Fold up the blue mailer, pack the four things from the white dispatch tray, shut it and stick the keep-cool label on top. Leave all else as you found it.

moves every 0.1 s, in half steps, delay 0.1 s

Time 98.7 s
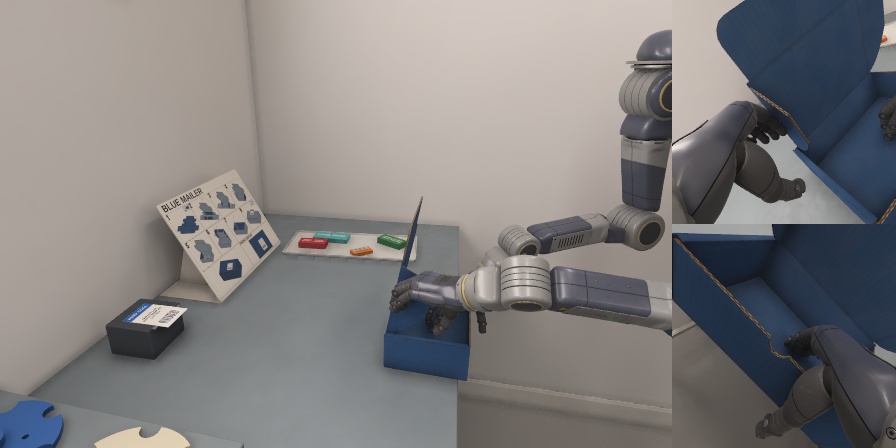C520 R570647465494600497400494499096t515488623i521606624m504606625r488607622l472605602e674596489 L542614428477591533569540439061t515492624i520417625m504415625r488414621l473412609e644596386

L470498453491512464500i502498500
L464496451485502459500
L468486444484496465500
L471476436483498476500i500499500
L484480456488500487500i499499500
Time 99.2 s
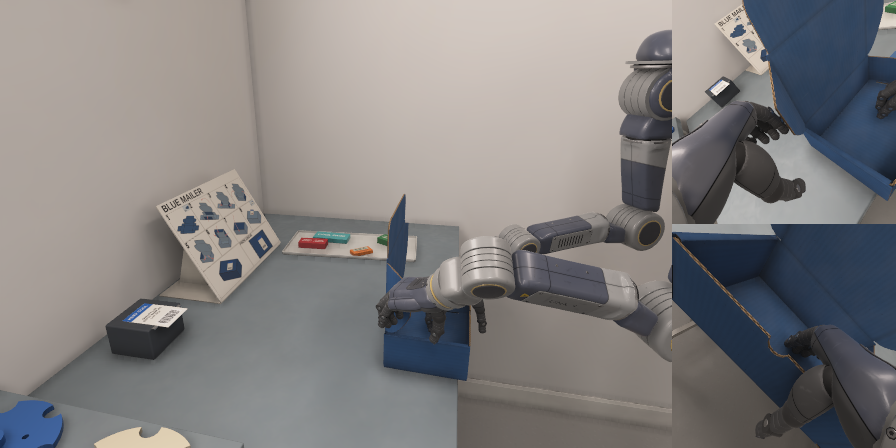C520 R570647465494600496400494499096t515488623i521606624m504605625r488607622l472605602e674596489 L536612414505597524574512434062t515492624i522415625m504415625r488414621l473412609e623593388

L495490484
Rm499496502
hold
hold
Rm499496502
hold
Rm499497502
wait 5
Rm500498502
hold
hold
hold
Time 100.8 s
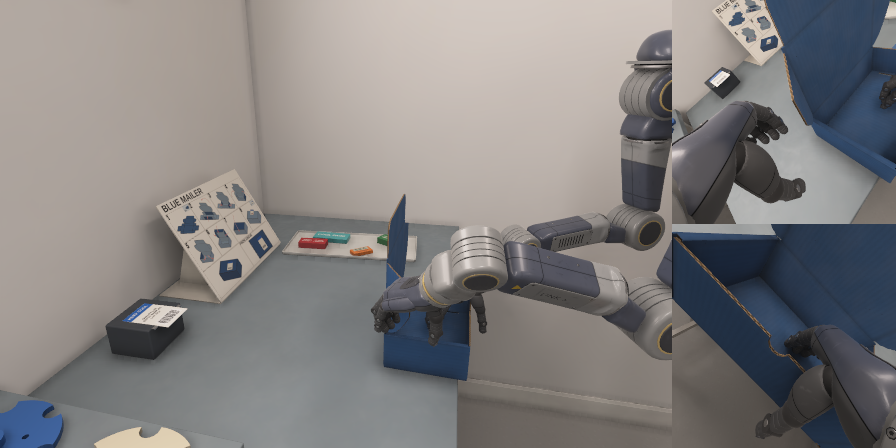C520 R570647465494600497400494499096t515488623i521606624m504606625r488607622l472605602e674596489 L534610410509597521574508434062t515492624i521414625m504415625r488414621l473412609e617591387

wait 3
Rm499498502
R509520504 L499500502498500499500t500501500i500499500m500498500r500499500l500498500
R512490504502498487500 L513498509489496504500t500510500i500490500m500490500r500490500l500492497
R514448503507496486500 L535494520479492512500t500504500i500497500m500498500r500499500l500499500
R514408507506496492500 L549494527475490514500t500508500i500493500m500492500r500492500l500494498
R522396518t500504501i500497501m500500499r500499500l500499501 L557496529478490513500t500512499i500492500m500488499r500488500l499490496
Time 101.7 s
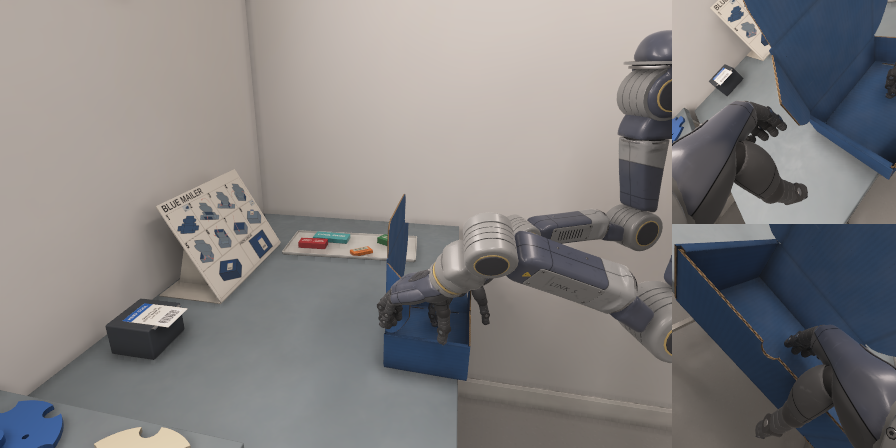C520 R572637466499600500400499497096t515488623i521606624m503604627r488607622l472605602e674596489 L540609413502600508577504437074t515498624i521409626m504409626r488409621l473409609e626594388

R529412532501502498500t500516502i500486501m501492498r500490500l500493504 L558506531487492507500t500514499i500485499m500484500r500484500l500490496
R530430547499508502500t500518501i500485501m501490498r500488500l500491505 L555516534495494502500i500488498l500493496
R530460564501518507500t500515501i500488500m500491499r500489500l500492504 L552522535496496498500i500492498l499494497
R531490585501528512500t500512500i500490500m500488500r500489500l500490504 L554524536497496496500
R535506596502534514500t500507500i500490500m500488500r500488500l500490503 L556524535499494497500
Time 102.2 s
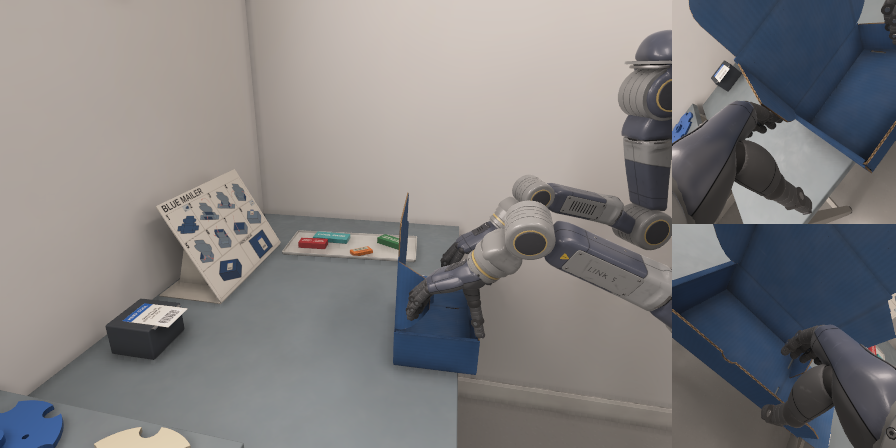C520 R580622481494600501401494510068t515507625i521589625m504593625r488593622l472594607e683595488 L555614422499600501581501442096t515512623i521392623m504394626r488393621l472396602e642596386

R537510597502536514500t500506500i500495500m500488500r500489500l500490502 L556522535499494497500
R527506567502524510500i500496500m500495500r500495500 L546528552i500501500
R512504526t500501500i500499500m500501500r500496500l500496500 L529538575i500502501
R501502503502502501500t500509499i500494499m500499499 L516554571
Rt499500500i500499500m500499500 L509570554
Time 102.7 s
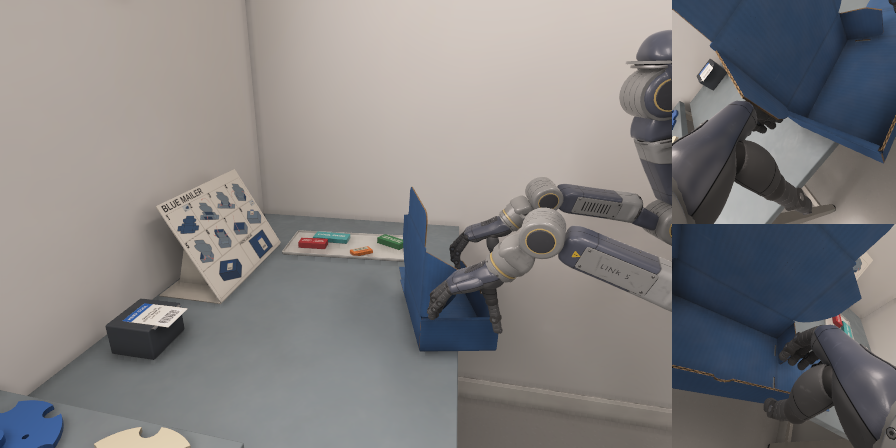C520 R585623495487599504405486528053t515514624i521580625m504583625r488581622l472583609e693592486 L565623437500600500583500444096t515512623i521393624m504394626r488393621l472396602e648596383

Rt500509499i500495500m500495500 L507582535
Rt500496500i500502500m500498500 L505588521
Rm500499500 L504574511
L501554507
L499540506
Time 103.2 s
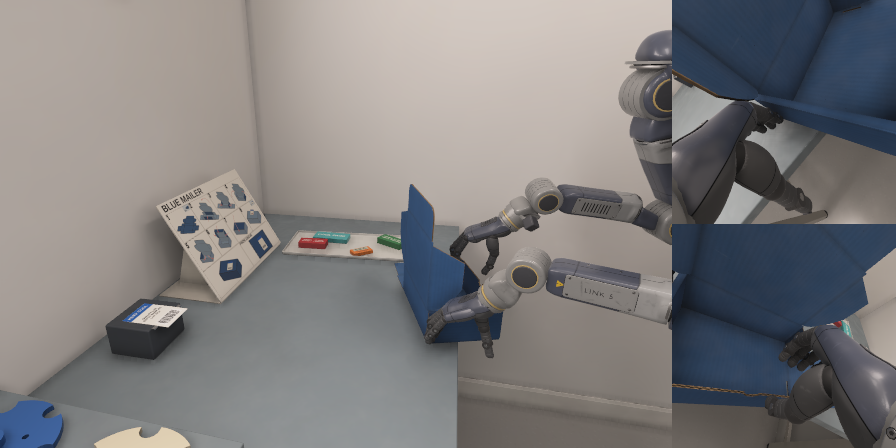C520 R585623495487599504405486528051t515514624i521580625m504580625r488581622l472583609e693592486 L566644443501600500583500444096t515512623i520395624m504394626r488393621l472396602e649596382

L499536506
L500524504i502499500
hold
L505518498
Lm500498501
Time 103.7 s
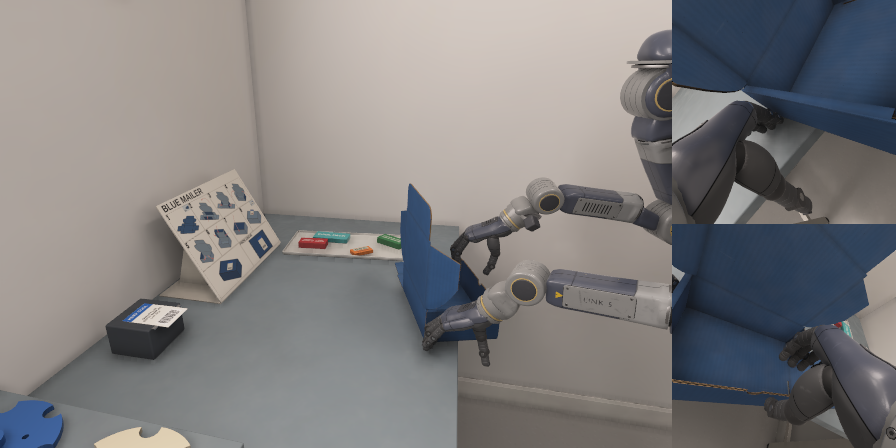C520 R585623495487599504405486527052t515514624i521580625m504580625r488581622l472583609e693592486 L565647444497600502583503444096t515512623i520395624m504395625r488393621l472396602e650595382

Li502498499
hold
Li502497499m501497501
R500498500 Lm501496501
Li502495498
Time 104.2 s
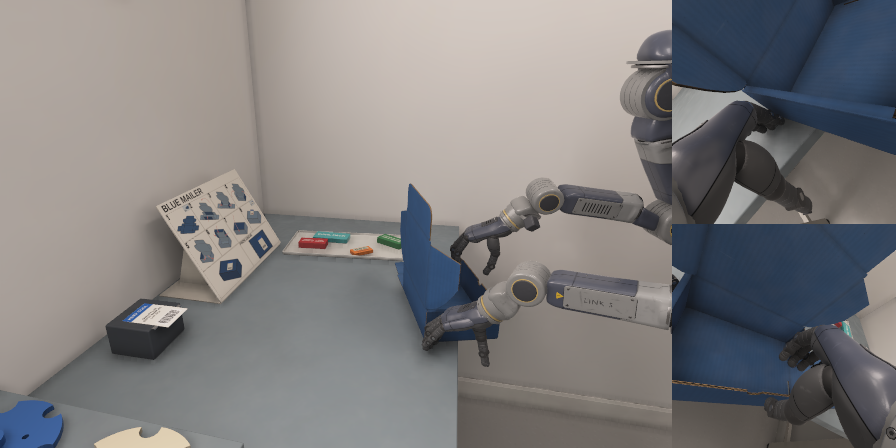C520 R585623495487599504405486528052t515514624i521580625m504580625r488581622l472583609e693592486 L565647444497600502583504444096t515512623i521396625m504395625r488393621l472396602e650595382

Li501495498
Lm501496501
Lm501495501
Li501495498
Li501495498
hold
Li501495498
Li501495498
hold
R499500502t500502500i500497500m500498500r500497500l500498500 L506512496t500492501i500501500m500502501r500504500l500502501
R501500507499496497500t500506500m500499500 L529486487496494491500t500484501i500512501m500513500r500512500l501509504
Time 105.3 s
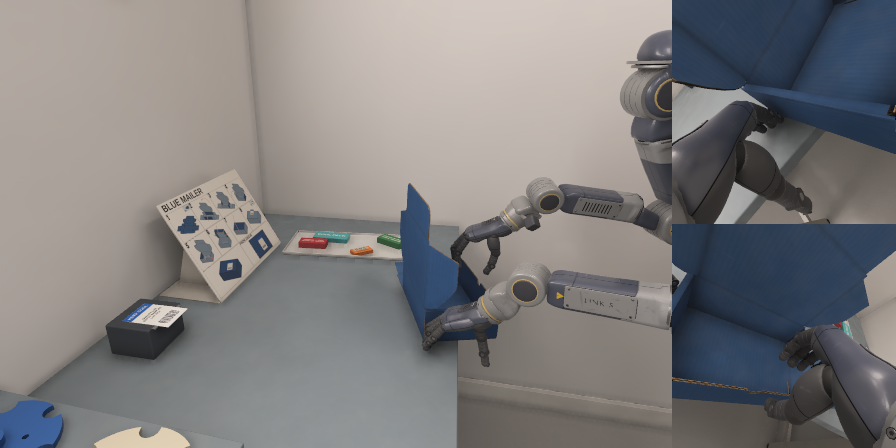C520 R585623495487599504405486528052t515514624i521580625m504580625r488581622l472583609e693592486 L565647444497600502583504444096t515512623i521394624m504392625r488393621l472396602e650595382

R500500513500490496500t500502500m500498500 L554456478496486494500t500485501i500513501r500512500
R504496515500488496500t500508500i500497500m500498500l500499500 L569434479497476496500t500487500i500510500r500512500
R506496514500488496500t500499500i500500501m500499500 L578436483499472497500t500487500i500510499m500512500r500512500l500506503
R506498514500488496500 L564446498498498499500t500493500i500512500m500512500r500512500l500513503
R504500515498488495500i500501500 L541454512494532499500t500492500i500512500m500512500r500512500
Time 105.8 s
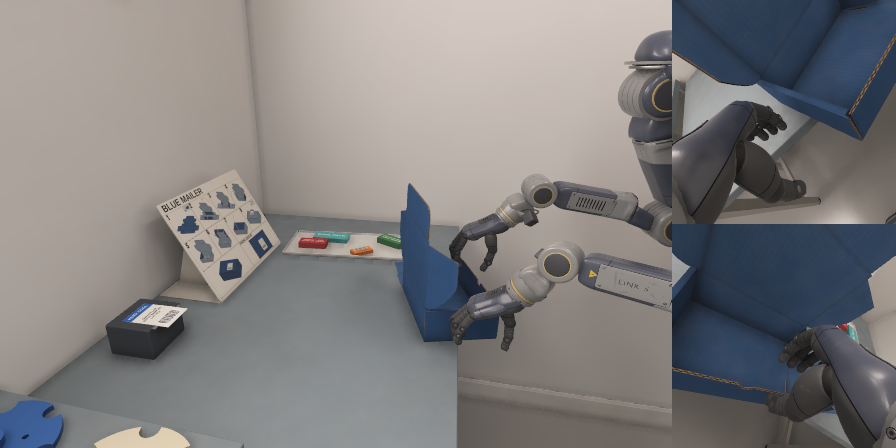C520 R586623499491600503402490518043t515519624i521577626m504578625r488578622l473581609e691593485 L581635440499600501591501458064t515490624i521412625m504409625r488412621l473406607e662593375

R501500516498488495500 L521458520494550499500i500505500m500510500r500505500l500507501
R499498515500486496500 L513460524494556499500i500504500m500505500r500504500l500504500
R502498514500486496500 L511464528494560499500t500501500i500501500m499500500
R504498513500488496500 L508466529496560500500t501494500i500506500m500501500
R504498513500488496500 L498476535495558502500t500499500i500501500m500502500
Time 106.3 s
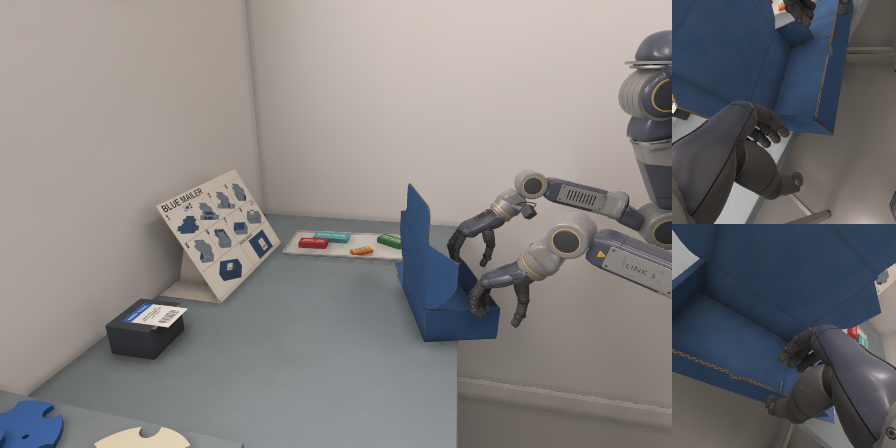C520 R586622503495600501400495506046t515516624i521577625m504578625r488578622l473580609e686594485 L586624446498600495560497420050t515485624i521421625m504420625r488421621l473419609e654595378

R504498515500488496500 L486488542495558502500t500493500i500504500
R504500515499488493500 L474498547495558502500t500502500i500499500
R503498513498488495500 L467504548494556504500t500502500
R503498508 L478504531496536503500
R503500504501498498500 L495500511
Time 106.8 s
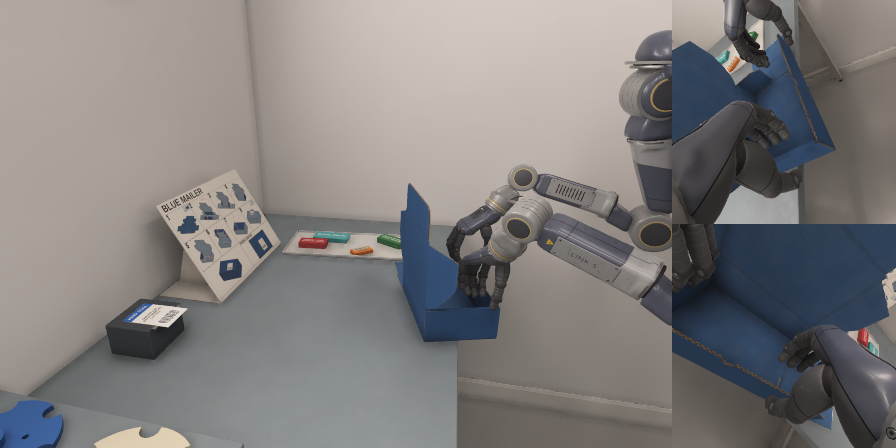C520 R587622507500600500400500495046t515516624i521577625m504578625r488578622l473580609e681595484 L580622459492599492511493401045t515483624i521423625m504422625r488421621l473419609e636595389

hold
hold
hold
hold
R501498498
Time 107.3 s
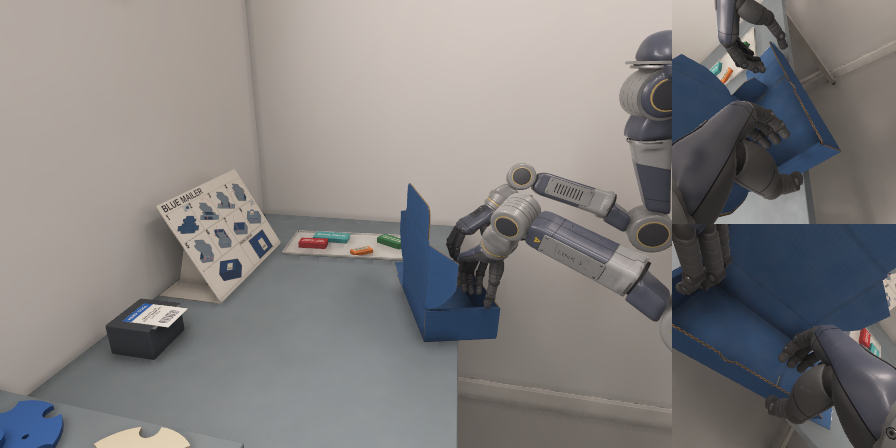C520 R587622507501600500400501494046t515516624i521577625m504578625r488578622l473580609e681595485 L580622459492599492509493401046t515484624i521423625m504422625r488421621l473419609e636595389

R504498497
hold
hold
hold
hold
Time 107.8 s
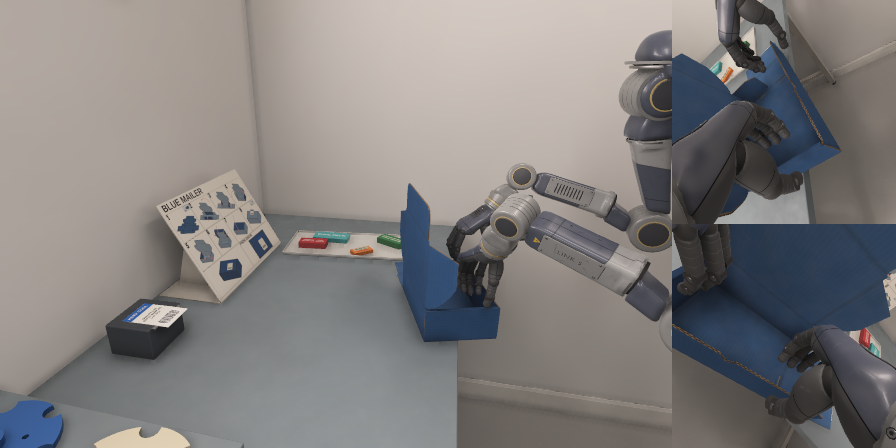C520 R587622507501600500400501494046t515516624i521577625m504578625r488578622l473580609e681595484 L580622459492599492509493401046t515484624i521423625m504422625r488421621l473419609e636595389

R501522498t500505500i500495500m500495500r500495500l500493500 L501522498t500495500i500505500m500505500r500505500l499507500
R501544498l500491500 L501544498l499510500
R503550499i500495500r500495500l500496500 L500552500t500495500i500505500m500505500r500505500l500504500
R500546500t500504500i500495500m500495500r500495500l500496500 L500546500t500496500i500505500m500505500r500505500l500504500
R501528498i500496500 L503528499t500496500m500504500r500505500
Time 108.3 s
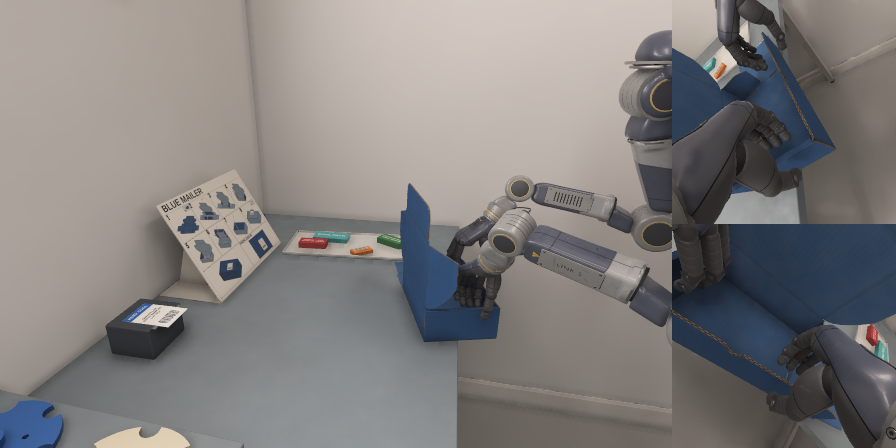C520 R587632507501600500400501495036t515521624i521572625m504572625r488572622l473574609e684594484 L579632459493599492509493401035t515479624i521429625m504428625r488427621l472426609e638596388

R503508499t500503500m500496500 Lt500498500i500502500m500501500
Rt500503500i500498500m500499500 L501500498t501487497i500507498m500503499
Rt501511498i500494499m500497499r500495500l500495500 Lt500496500i500502500m500501500r500505500l500504500
Rt500504500i500495500m500496500 Lt501487497i499507499m500504499r500506500l500506500
Rt500503500i500496500r500494500l500495500 Lt499500501i500502501m500504500
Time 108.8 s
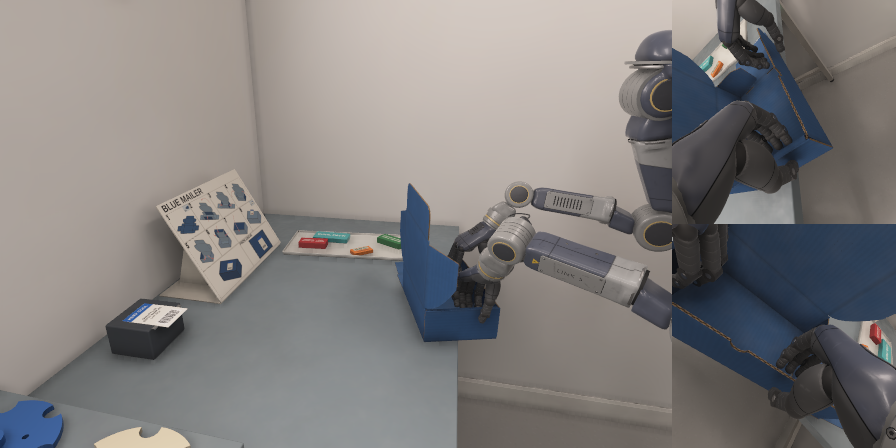C520 R587634507501600500400501495021t516530623i521565625m504567625r488566622l473568609e684594484 L579634459492599492509493401021t516469623i521435625m504432625r488434622l472432609e639596387

Rt499500501i500497501m500496501r500494500l500495500 Lt499499501i500503501r500505500l500506500
Rt499502500i500496500m500496500r500494500l500494500 Lt499506502i500503501m500503501r500505500l500506500
Rt500503500i500495500m500495500r500494500l500494500 Li500505500m500504501l500506500
Rt500504500i500494500m500495500r500494500l500494500 Li500506499m500504500r500505500l500506500
Ri500495500m500495500r500494500l500494500 Li500506500m500505500r500505500l500506500
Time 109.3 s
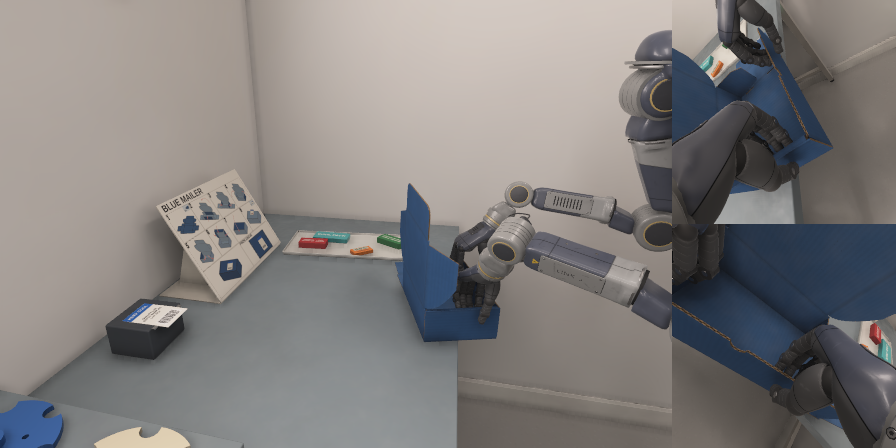C520 R587634507501600500400501495013t515532624i521559625m504560625r488558622l473560609e684594484 L579634459492599492509493401017t515472625i521441625m504438626r488441622l472441609e639596387

Rt500503500i500495500m500495500r500494500l500494500 Li500505500m500505500r500505500l500506500
Rt500504500i500494500m500495500r500495500l500495500 Li500505500m500505500r500505500
Rt500504500i500495500m500495500 Li500505500m500505500r500505500
Rt500504500m500495500 Li500504500m500505500
Rt500501500i500497499m500499500r500499499l500498500 Lm500505500r500500499
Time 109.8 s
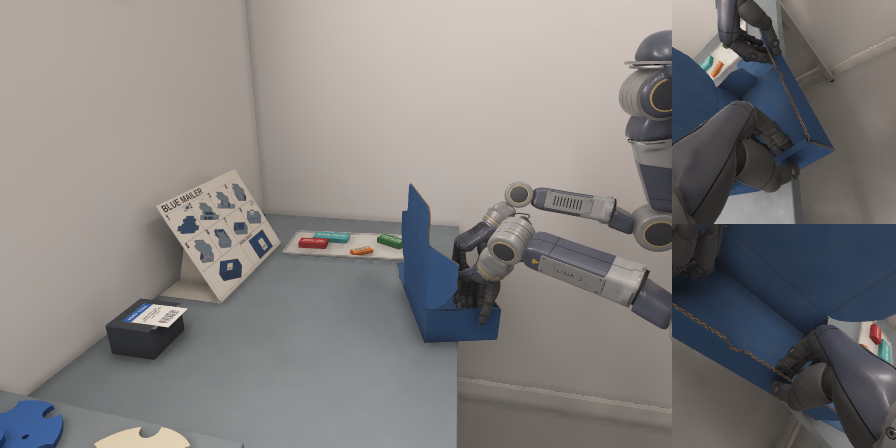C520 R587634507501600500400501494002t515536624i521552626m504554625r488552622l472553610e684594484 L579634459492599492509493401011t515473625i521447626m504445625r488447622l472447609e639596387

Rt501515495i499491496m500497498r500497498l500496500 Lt501487497i500506498m500502499r500502499l500504500
Rt503527488i499484493m500494496r500495498 Lt502474491i499512494m500504497r500504498
Rt504534482i498481491m501492495r500495498 Lt504463484i498519490m500507495
R501500494r501495498l501498499 L500500496500502500500t504464484i498519490r501505498l501503499
R497498470499508502500t504534483i495481491r501495498l501497499 L486498475500508500500t505464484i498520491m501508496l502504499
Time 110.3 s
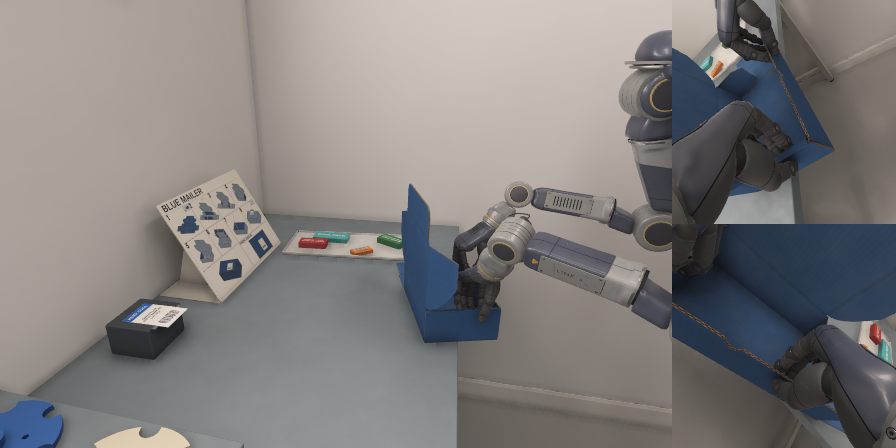C520 R587634507501600500400501494000t516538624i522550625m505551624r487550622l472550610e684594484 L579634459492599492508493401004t515468624i521450625m504448624r487448621l472449610e639596387

R492498445499514502500t504533483m500493497 L471498452500512500500
R489498432500518500500 L466498443502514501500i499520490
R490498430500518500500 L465498440502516501500m500507496
R490498430500518500500 L464498442500516500500
R489498432500518500500 L463498444500514500500
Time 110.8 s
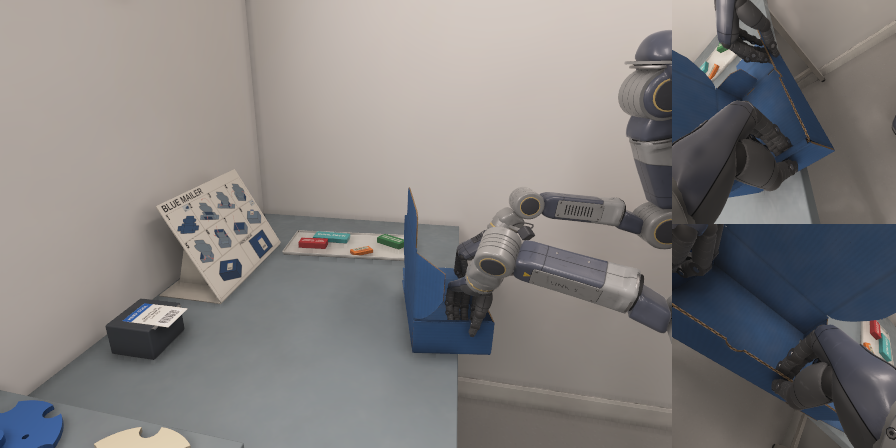C520 R584634490501600500400501509000t515538624i521550625m505551624r487550622l472549610e687594487 L569634444491599494493493400004t515469624i520451625m504449624r488449621l472450610e636595388

R489500432499518502500 L463498444500514500500
R489500432499518502500 L463500444500516500500t505463483m501505497
R489498432500516500500 L463498444500516500500
R488498438500516500500 L466498447500514500500
R493498461 L480500468500508500500
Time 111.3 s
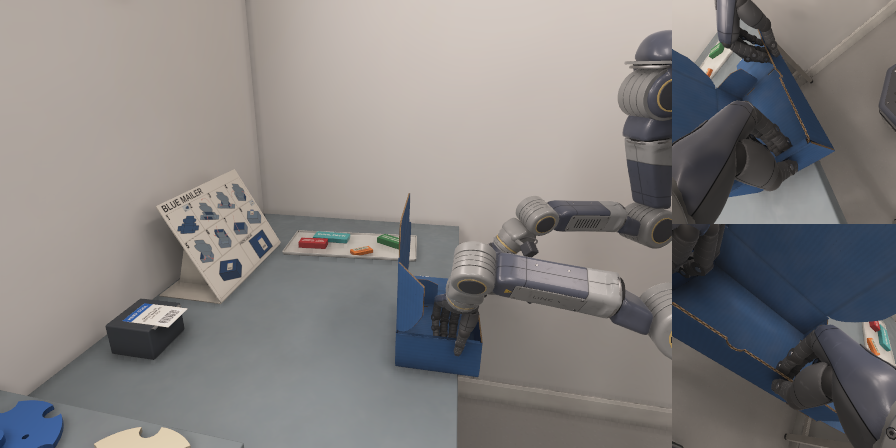C520 R581634472500600500403500524000t515538624i521550625m505550624r487550622l472549610e680595489 L559634429490599496478494403004t515469624i520450625m505449624r488449621l472450610e627594389

R500500487500504500500 L495498488
L503498499
Rr501494497l503498499
R501498503500502500500
hold
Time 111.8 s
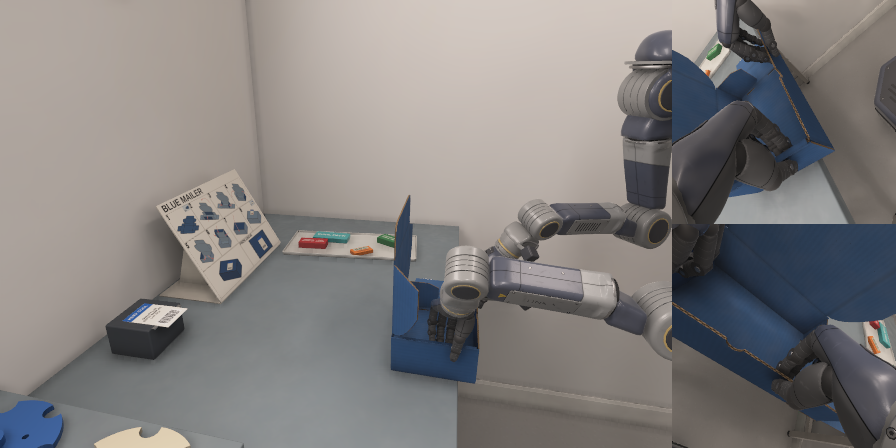C520 R580634470500600500403500525000t515538624i521550625m505551624r487550622l473550610e679595490 L558634427490599496477493403004t515469624i520450625m505449624r488449621l472450610e626594389

R502500501
hold
Lt505464483m500505498r500505498l503504498
Rm500494497l501497499
L503498499
hold
Rt502518493i499490496m500497498r501497499l501499499 Lt502481494i500510496m500502499r501503499l501502499
Rt500501500i500501500m501500500r500499500l501500500 L502498501t500501500i500501500m500500499r501500500l500500501
Rt500499500i500502500m500502500r500502500l500501500 Lt500502500i500499500m500498500r500498500l500498500
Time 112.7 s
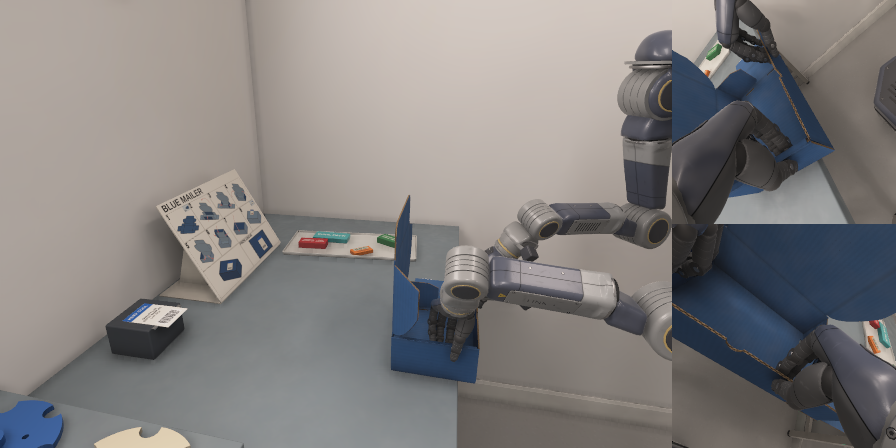C520 R580634470500600500403500525000t515538624i521550626m504551624r487550622l472550610e679595490 L558634427490599495477493403005t515469624i521450625m504449625r487449622l472450610e626594389

Rt500498500i500504500m500503500r500503500l500503500 Lt500502500i500497500m500497500r500497500l501498500
Rt500497499i500504500m500504500r500504500l501503500 Lt500502499i500494500m500496500r499496500l500497500
Rt500493500i500511500m500509501r500508499l501510500 Lt500505499i500486500m500490500r500493499l499487500
Rt500486500i500517500m500513500r500518500l499518500 Lt500510499i500478499m500487500r500488500l500481500
Rt500490501i500514500m500513501r500515500l499515500 Lt500508500i500482499m500487501r501490500l500483499
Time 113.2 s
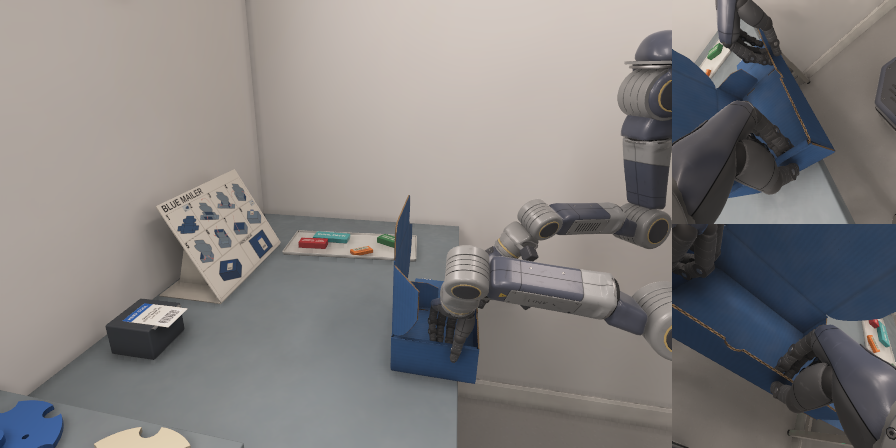C520 R580634470500600500403500526008t515533624i521556626m505556625r487555622l473554610e679595490 L558634427490599496477493403013t515473624i521446627m504443624r487444621l472445610e626594389

Rm499509500l500508500 Lt500501501i500490499r500490500l501491499
Rt500499500l500506499 Li500498500r500493500l500496499
Lt500496500
Rm500501500 Ll500499500
Rr501501500
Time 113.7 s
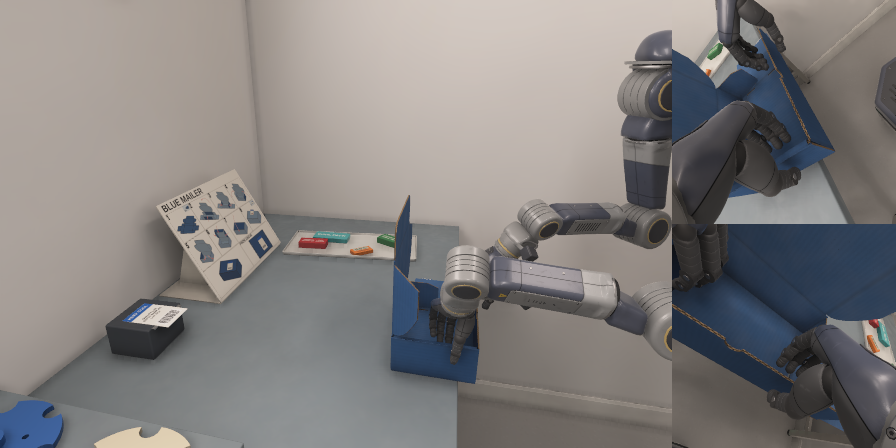C520 R580634470500600500403500526031t515524624i521570626m504569625r487570622l473571609e679595490 L558634427490599496478493403032t515478625i521429625m504431625r487430621l472428609e626594389

hold
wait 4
R502486501t500492500i500509500m500509500r500508500l500508500 L504478497t500509500i500491500m500490500r500491500l500491500
R502460501t500490500i500511500m500511500r500510500l501508500 L504444496t500517500i500483500m500483500r500486501l500482500
R504446506 L505434498501490498500t500525500i500476500m500480501r500478500l500480498
R507450513l500504500 L513452506502472496500t501523500i500476500m500474500r500477501l500481494
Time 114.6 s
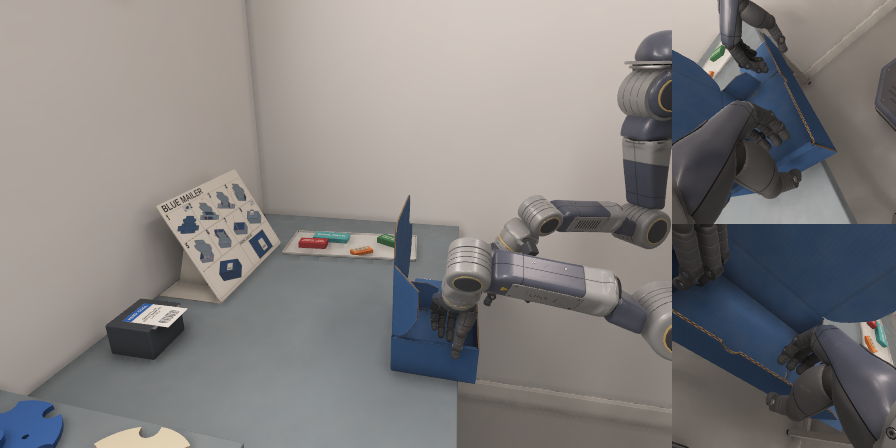C520 R580628471500600500403500526047t515516624i521578626m504578625r488578622l473580609e678595489 L558626427490599496478494403054t515487624i521418625m504419625r487419622l472414610e625593389

R511464528500500504500 L519472516504456496500t501518499i500483499m500478499r500478499l500486493
R517482547503500508500 L519486521505448494500t501512498m500485499r500486499
R522496558504500511500 L521494521505444494500t500507499i500495499l499494497
R523502561503500513500 L520496523507442495500l499495497
R524504564504500511500 L520496523507442495500
